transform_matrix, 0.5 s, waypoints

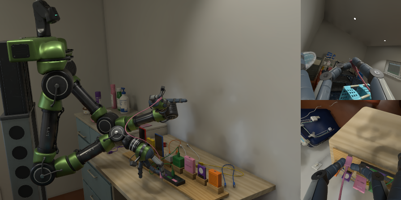R 455 -313 130, 49 -14 -86, -51 75 -42, 57, tips 0 -20 147, 12 104 128, -12 4 140. L 498 -249 445, -10 -90 42, -94 22 26, 48, tips 0 11 149, 12 -103 128, -12 -5 144. Base. Camera 161 -1550 748, 21 95 -23, 97 -23 -5
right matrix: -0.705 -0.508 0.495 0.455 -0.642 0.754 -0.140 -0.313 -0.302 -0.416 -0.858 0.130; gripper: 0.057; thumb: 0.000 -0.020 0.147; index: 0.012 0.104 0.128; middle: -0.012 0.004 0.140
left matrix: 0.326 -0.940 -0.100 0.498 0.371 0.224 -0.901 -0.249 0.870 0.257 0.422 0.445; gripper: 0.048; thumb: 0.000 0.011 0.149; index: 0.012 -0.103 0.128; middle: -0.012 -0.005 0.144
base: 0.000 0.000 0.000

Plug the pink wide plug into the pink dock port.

right matrix: -0.661 -0.566 0.493 0.447 -0.736 0.618 -0.277 -0.314 -0.148 -0.546 -0.825 0.148; gripper: 0.040; thumb: 0.000 0.012 0.131; middle: -0.012 -0.016 0.126
left matrix: 0.121 -0.978 0.170 0.453 0.395 -0.109 -0.912 -0.142 0.911 0.177 0.373 0.338; gripper: 0.033; thumb: 0.000 0.003 0.146; index: 0.012 -0.104 0.128; middle: -0.012 0.013 0.134
